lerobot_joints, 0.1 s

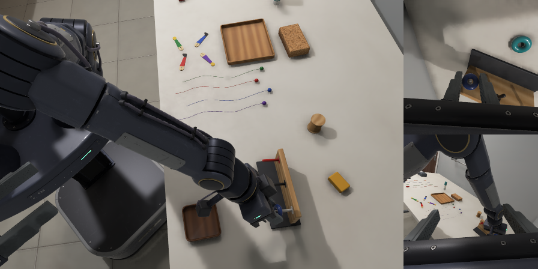R joints -15 16 -14 119 77 74 22, 377 -2 343, 1 100 -7, 91 2 41, 110. L joints -35 62 -58 93 49 16 23, 620 270 75, 50 24 -83, -80 51 -33, 29. Torso joints 508. Camera 650 107 711, -38 27 -88, 71 70 -10
{"right_j1.pos": -14.5, "right_j2.pos": 16.4, "right_j3.pos": -13.8, "right_j4.pos": 119.5, "right_j5.pos": 76.9, "right_j6.pos": 74.4, "right_j7.pos": 22.2, "right_grip.pos": 100, "left_j1.pos": -34.7, "left_j2.pos": 61.8, "left_j3.pos": -58.4, "left_j4.pos": 93.1, "left_j5.pos": 49.4, "left_j6.pos": 15.7, "left_j7.pos": 22.6, "left_grip.pos": 26, "t1.pos": 507.5}

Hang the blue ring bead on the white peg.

{"right_j1.pos": -14.5, "right_j2.pos": 16.4, "right_j3.pos": -13.8, "right_j4.pos": 119.5, "right_j5.pos": 76.9, "right_j6.pos": 74.4, "right_j7.pos": 22.2, "right_grip.pos": 100, "left_j1.pos": -32.2, "left_j2.pos": 62.0, "left_j3.pos": -57.6, "left_j4.pos": 91.1, "left_j5.pos": 49.2, "left_j6.pos": 15.9, "left_j7.pos": 21.8, "left_grip.pos": 0, "t1.pos": 507.5}
